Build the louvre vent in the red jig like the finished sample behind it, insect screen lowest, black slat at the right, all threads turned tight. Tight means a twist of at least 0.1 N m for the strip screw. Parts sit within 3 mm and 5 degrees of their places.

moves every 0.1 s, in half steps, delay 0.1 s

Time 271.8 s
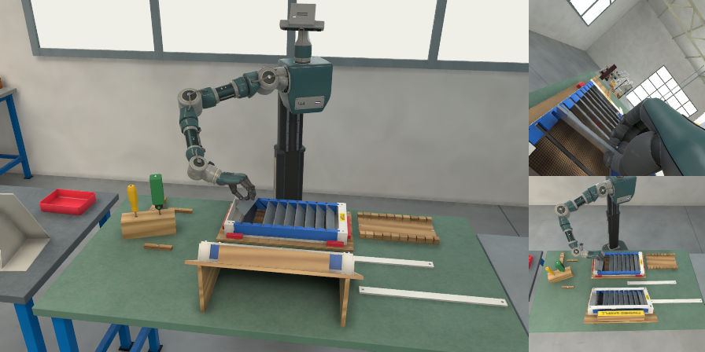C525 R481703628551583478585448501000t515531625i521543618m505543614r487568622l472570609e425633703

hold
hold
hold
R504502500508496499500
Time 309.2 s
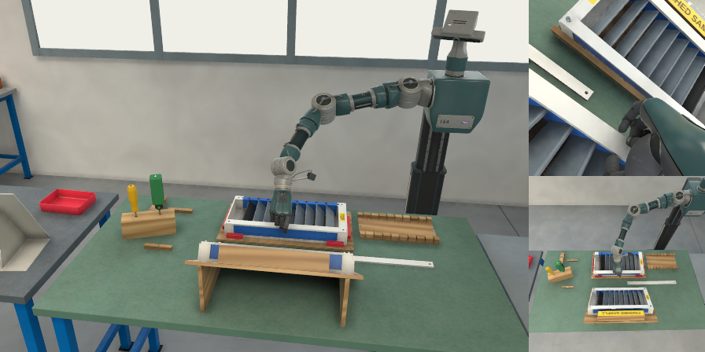C525 R516716598503600503487503401020t517523607i517571608m507543574r491540564l479538558e558631682

Rr500500502
Rl500501501
Rr500500502
R505496502r499501501l500501501
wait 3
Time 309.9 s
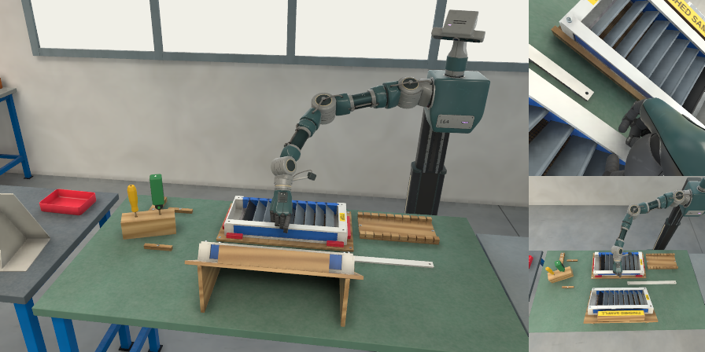C525 R517716598503600503488503401020t517523607i517571608m507543574r490540566l478539559e558631682

R507478502
R516458503e494478513
R540448504e495462532
R569450506499502503500
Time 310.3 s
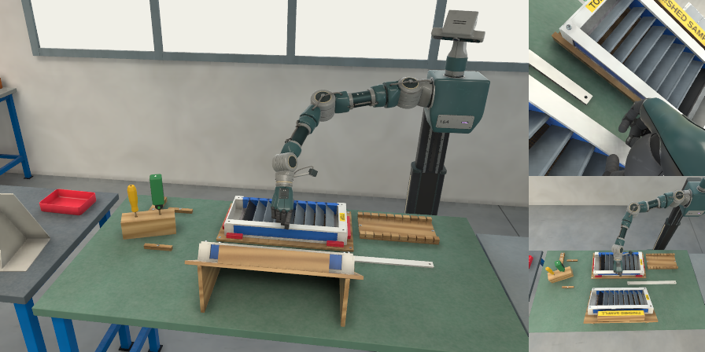C525 R520710598503600503487503401020t517523607i517571608m507543574r490540566l478539559e557626686

R582454508497502503500
R579458507497504503500
R563468504
R546478502
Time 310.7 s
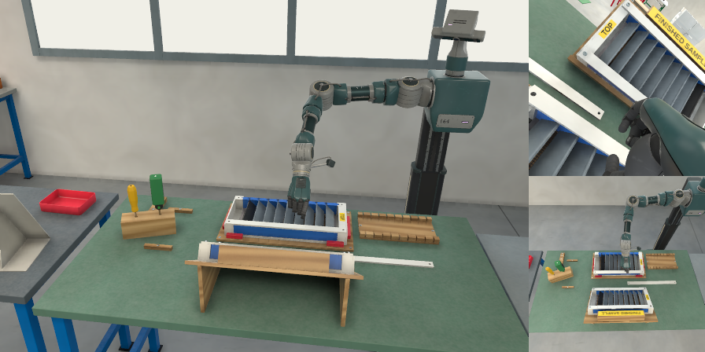C525 R534702599500600501485501401020t517523607i517571608m507543574r490540566l478539559e557621696

R524488502500500500500
hold
hold
hold
